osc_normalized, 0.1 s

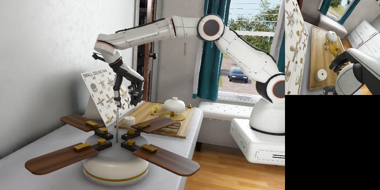R 674 -80 128, 1 2 -100, -70 -71 -2, 61, tips 21 25 176, 33 108 178, 9 108 178, -14 57 93, -30 55 84. Base. Camera 497 1046 432, 9 -97 -23, -99 -10 5

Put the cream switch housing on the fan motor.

[0.001, -0.035, -0.050, -0.009, -0.008, -0.015, 0.10, 0.000, 0.000, 0.000, 0.000, 0.000, 0.000, 0.000, 0.000, 0.000, 0.000, 0.000, 0.000, 0.000, 0.000, 0.000, 0.000, 0.000, 0.000]
